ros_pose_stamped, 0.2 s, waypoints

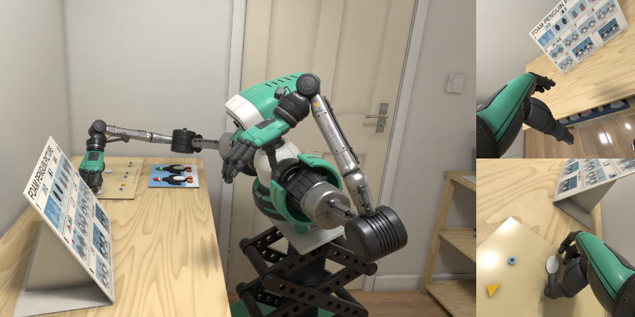R 672 -264 16, 0 1 -100, 19 98 1, 27, tips 16 18 106, 16 76 108, 7 43 74, -10 40 66, -22 39 60. L 339 331 272, 1 0 -100, -100 1 -1, 96, tips 15 12 123, 21 -106 124, 4 -106 125, -13 -107 122, -28 -104 102. Base. Camera 648 1100 561, -32 -90 -29, -95 32 7
right_pose: {position: {x: 0.6716, y: -0.2639, z: 0.0159}, orientation: {x: -0.094, y: -0.996, z: -0.005, w: 0.002}}
right_gripper: {position: 0.0272}
right_thumb: {thumb_x: 0.0160, thumb_y: 0.0178, thumb_z: 0.1064}
right_index: {index_x: 0.0161, index_y: 0.0765, index_z: 0.1076}
right_middle: {middle_x: 0.0065, middle_y: 0.0435, middle_z: 0.0744}
right_ring: {ring_x: -0.0099, ring_y: 0.0400, ring_z: 0.0659}
right_little: {little_x: -0.0216, little_y: 0.0393, little_z: 0.0598}
left_pose: {position: {x: 0.3388, y: 0.3305, z: 0.2725}, orientation: {x: -0.705, y: 0.709, z: -0.004, w: 0.003}}
left_gripper: {position: 0.0960}
left_thumb: {thumb_x: 0.0151, thumb_y: 0.0120, thumb_z: 0.1231}
left_index: {index_x: 0.0211, index_y: -0.1057, index_z: 0.1242}
left_middle: {middle_x: 0.0040, middle_y: -0.1062, middle_z: 0.1253}
left_ring: {ring_x: -0.0125, ring_y: -0.1069, ring_z: 0.1215}
left_little: {little_x: -0.0281, little_y: -0.1044, little_z: 0.1022}
base: {forward: 0.0000, left: 0.0000, turn_left: 0.000}

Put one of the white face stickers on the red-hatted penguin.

right_pose: {position: {x: 0.6718, y: -0.2633, z: 0.0060}, orientation: {x: -0.093, y: -0.996, z: -0.005, w: 0.001}}
right_gripper: {position: 0.0277}
right_thumb: {thumb_x: 0.0160, thumb_y: 0.0176, thumb_z: 0.1064}
right_index: {index_x: 0.0157, index_y: 0.0768, index_z: 0.1082}
right_middle: {middle_x: 0.0066, middle_y: 0.0435, middle_z: 0.0737}
right_ring: {ring_x: -0.0100, ring_y: 0.0400, ring_z: 0.0655}
right_little: {little_x: -0.0214, little_y: 0.0393, little_z: 0.0598}
left_pose: {position: {x: 0.3385, y: 0.3305, z: 0.2726}, orientation: {x: -0.705, y: 0.709, z: -0.004, w: 0.003}}
base: {forward: 0.0000, left: 0.0002, turn_left: 0.000}
